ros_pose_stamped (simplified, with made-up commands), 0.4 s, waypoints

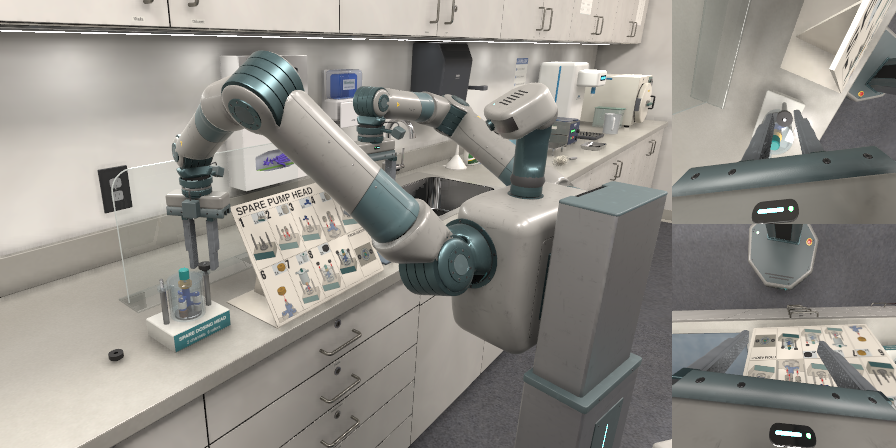R 435 79 235, 0 0 -100, 0 100 0, 128. L 535 492 153, 0 0 -100, -76 -65 0, 37. Base. Camera -454 902 615, 73 -59 -34, -63 -78 0
right_pose: {position: {x: 0.4351, y: 0.0794, z: 0.2347}, orientation: {x: 0.000, y: -1.000, z: 0.001, w: 0.001}}
right_gripper: {position: 0.1280}
left_pose: {position: {x: 0.5348, y: 0.4919, z: 0.1525}, orientation: {x: 0.909, y: -0.417, z: 0.001, w: 0.001}}
left_gripper: {position: 0.0372}
base: {forward: 0.0000, left: 0.0000, turn_left: 0.000}

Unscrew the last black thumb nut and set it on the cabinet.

right_pose: {position: {x: 0.4347, y: 0.0790, z: 0.2348}, orientation: {x: 0.000, y: -1.000, z: 0.000, w: 0.001}}
left_pose: {position: {x: 0.5337, y: 0.4913, z: 0.1518}, orientation: {x: 0.746, y: -0.666, z: 0.000, w: 0.002}}
